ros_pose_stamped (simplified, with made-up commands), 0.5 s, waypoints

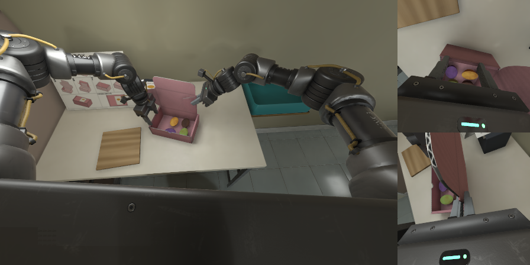R 583 49 169, 9 68 -73, 99 -14 0, 4. L 539 263 88, -2 -11 -99, 98 -20 0, 66. Base. Head 3 60. Camera 116 2 688, 50 3 -87, 5 -100 0
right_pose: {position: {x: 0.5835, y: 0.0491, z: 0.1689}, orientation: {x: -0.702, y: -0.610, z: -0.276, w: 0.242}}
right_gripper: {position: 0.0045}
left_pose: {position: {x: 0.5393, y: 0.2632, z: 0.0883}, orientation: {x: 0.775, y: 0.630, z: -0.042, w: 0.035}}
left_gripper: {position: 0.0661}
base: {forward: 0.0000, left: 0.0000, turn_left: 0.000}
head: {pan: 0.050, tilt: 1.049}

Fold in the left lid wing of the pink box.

right_pose: {position: {x: 0.5851, y: 0.0489, z: 0.1694}, orientation: {x: -0.706, y: -0.608, z: -0.275, w: 0.238}}
right_gripper: {position: 0.0003}
left_pose: {position: {x: 0.5868, y: 0.3157, z: 0.1483}, orientation: {x: 0.772, y: 0.633, z: -0.041, w: 0.034}}
left_gripper: {position: 0.0077}
